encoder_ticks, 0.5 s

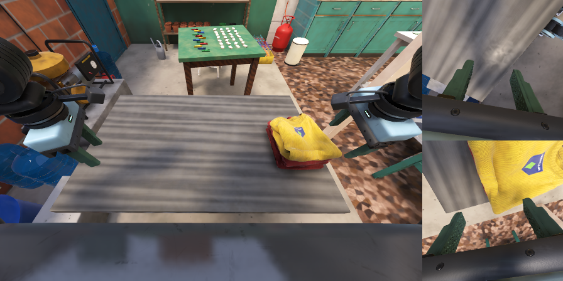R joints 124 72 -81 130 87 -101 -34, 415 -344 211, 17 -14 -97, 99 3 17, 83. L joints 115 68 -72 131 99 -102 -5, 377 292 203, 0 0 -100, -94 -35 0, 54. Torso joints 390. Base. Head 0 54. Camera 194 0 503, 59 0 -81, 0 -100 0
3454,2862,1124,3524,3042,895,1656,83,3358,2819,1229,3541,3176,888,1987,54,390,0,0,2048,2049,2663

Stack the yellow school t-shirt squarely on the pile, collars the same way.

3629,2791,1043,3573,3077,748,1726,100,3357,2819,1231,3541,3176,887,1987,54,389,0,0,2048,2049,2662
